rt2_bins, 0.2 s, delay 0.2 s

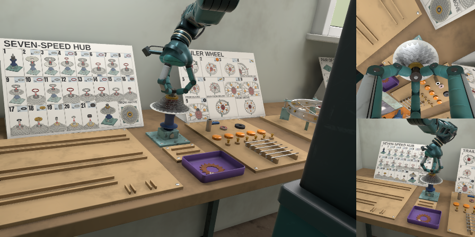R 563 -164 146, 0 0 -100, 40 -92 0, 21, tips 0 -19 137, 16 10 137, -16 9 137. Base. Camera -198 317 367, 79 -53 -32, -52 -84 11

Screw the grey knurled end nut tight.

0 128 128 127 128 128 59 251 128 128 128 128 128 128 128 127 128 128 128 128
